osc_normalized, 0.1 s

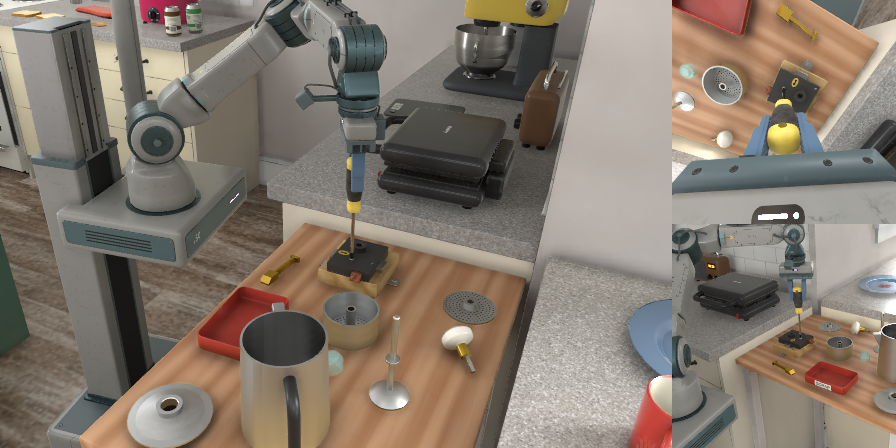R 537 -149 1057, 2 1 -100, -35 94 0, 31. Base. Camera 737 -1060 1493, -22 84 -49, 96 26 3

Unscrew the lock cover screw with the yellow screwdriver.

[0.000, 0.005, -0.006, 0.006, 0.011, 0.327, 0.60, 0.000, 0.000, 0.000]
